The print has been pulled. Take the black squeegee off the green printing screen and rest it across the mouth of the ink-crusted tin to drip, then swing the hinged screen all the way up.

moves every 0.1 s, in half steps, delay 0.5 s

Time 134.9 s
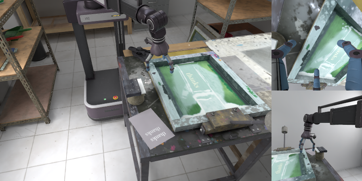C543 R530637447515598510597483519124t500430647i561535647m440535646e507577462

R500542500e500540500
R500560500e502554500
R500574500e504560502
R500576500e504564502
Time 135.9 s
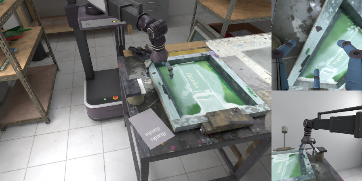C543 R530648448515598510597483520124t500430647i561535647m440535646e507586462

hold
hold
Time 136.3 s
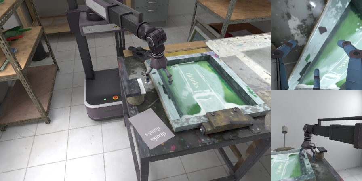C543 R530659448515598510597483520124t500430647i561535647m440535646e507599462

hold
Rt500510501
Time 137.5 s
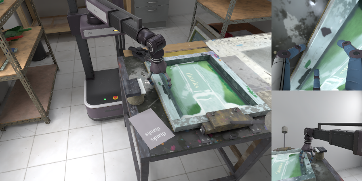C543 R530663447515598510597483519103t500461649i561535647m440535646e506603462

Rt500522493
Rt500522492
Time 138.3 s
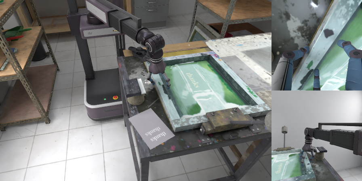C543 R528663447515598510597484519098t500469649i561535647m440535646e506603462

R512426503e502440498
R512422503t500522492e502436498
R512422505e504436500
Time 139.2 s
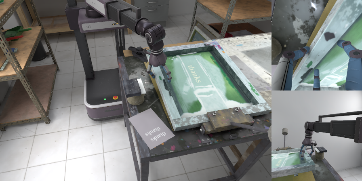C543 R528649447515598510597483520097t500469649i561535647m440535646e505588461

Rt500523491
hold
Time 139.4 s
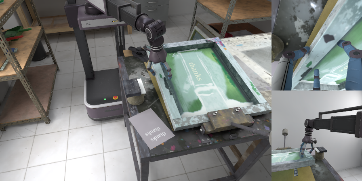C543 R528645446515598510597483520097t500470649i561535647m440535646e505586461

Rt500523491
hold
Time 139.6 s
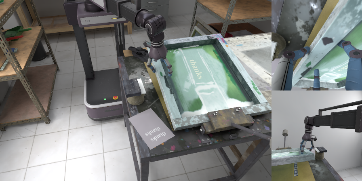C543 R528639446515598510597483520097t500470649i561535647m440535646e506579461

Rt500523490
R512498509
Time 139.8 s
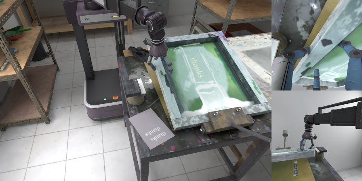C543 R528638446515598510597484520097t500470649i561535647m440535646e506578461

R512496507506500496500t500524490
R514494503512500491500t500524489
R516490495524502491500
R517484485534502493500t500524489
R519478477542504492500t500524489
R519472471546506488500
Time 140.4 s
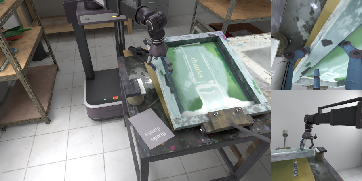C543 R528638446514598510597484520096t500471648i561535647m440535646e506578461

R519466471541508480500t500523489
R517460469535510470500
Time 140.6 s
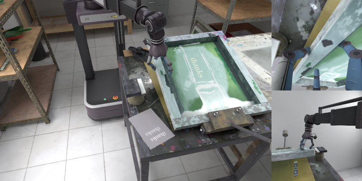C543 R528638446515598511597483520096t500471648i561535647m440535646e505578460

R517456471530514463500
R515450469526516459500
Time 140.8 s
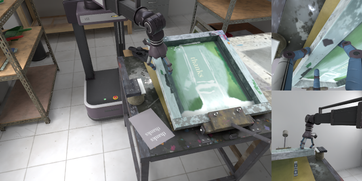C543 R528637445517596521596479517096t500472647i561535647m440535646e505577452

R514446465528518459500
R516440461528520459500
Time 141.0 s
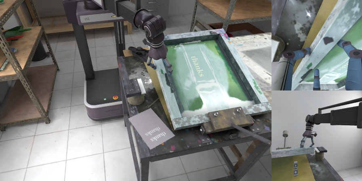C543 R528635444519593531596476513095t500473647i561535647m440535646e504578444

R516434457530520461500
R518432451532522463500
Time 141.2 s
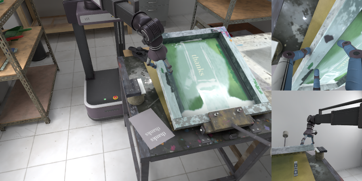C543 R528632442526588539595469507095t500473646i561535647m440535646e499577439

R520428447535522466500
R521426441535522468500
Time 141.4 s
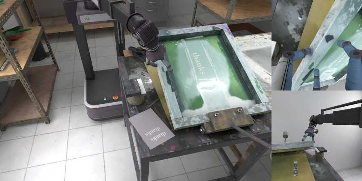C543 R528628440536582544591460501094t500474646i561535647m440535646e494578434

R523426437537524470500
R525424431537524472500
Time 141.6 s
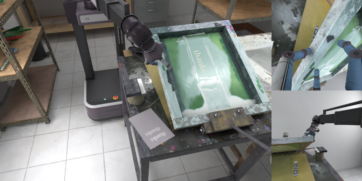C543 R528625438543577547588453495093t500476645i561535647m440535646e492577432

R527426427539526476500
R529426425539526478500
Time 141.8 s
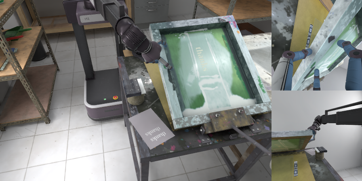C543 R528618434554567551582445484091t500478644i561535647m440535646e485577425

R529430425537526480500
R531436429535524484500
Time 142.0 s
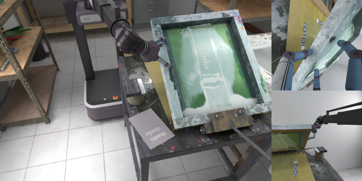C543 R528613430562558554577442474090t500480643i561535647m440535646e481577419

R529446435531522487500
R528456443528518491500
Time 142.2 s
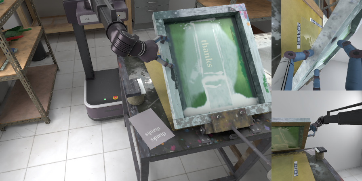C543 R528607425568548555572440464088t500484641i561535647m440535646e478577413

R526464453522514493500
R524472465518512493500
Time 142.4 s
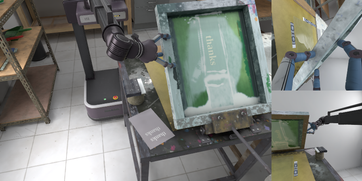C543 R528601419574539555566441454084t500490637i561536646m440535646e476577407

R521480475512508495500
R521484479510508496500
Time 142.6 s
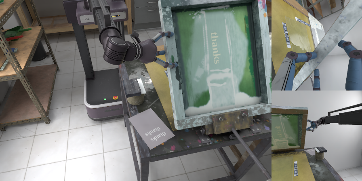C543 R529597413578531554561443444083t500493636i561538646m440535646e475577403

R521488485
hold
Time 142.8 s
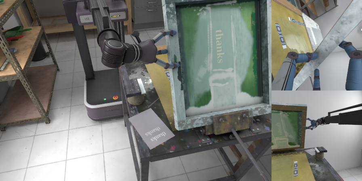C543 R530593408581525552557447437082t500495635i561539646m440535646e474577399

hold
hold
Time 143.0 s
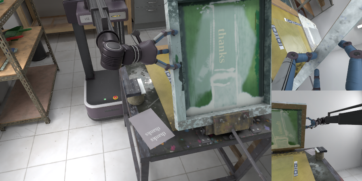C543 R531591405583522551555449434085t500490638i561536646m440535646e474578398

hold
R500498500500506498500t500480506i483490500m516491500
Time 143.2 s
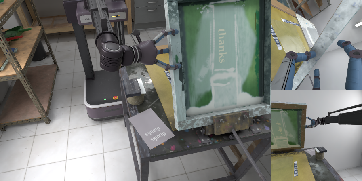C543 R531590404584521551554450432085t500489639i561535647m440535646e474577397

R476498497500508500500t500446506i488493500m511494500
R438500499500512500500t500436502i496498500m504498500
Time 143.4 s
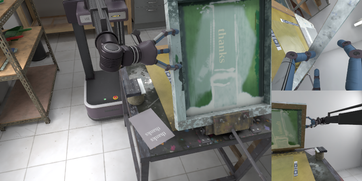C543 R531590403584520551553451431085t500488639i561535647m440535646e473577396

R400500496500514500500t500454498i509505500m492505500
R386500493500516500500t500483499i514508500m486508500
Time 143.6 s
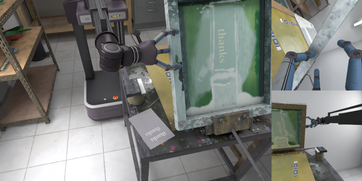C543 R531590403584520550553451431085t500488639i561535647m440535646e473577396

R394500493500514500500t500491502i515509500m485509500
R416500494500512500500t500496503i513508499m487508499
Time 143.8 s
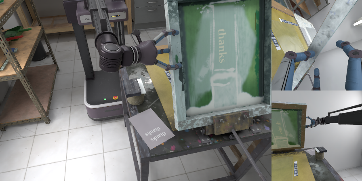C543 R531589403585519549552450430082t500469645i550529647m450529647e473577397

R436498497t500497502
R462500498500506500500t500497501m496502500
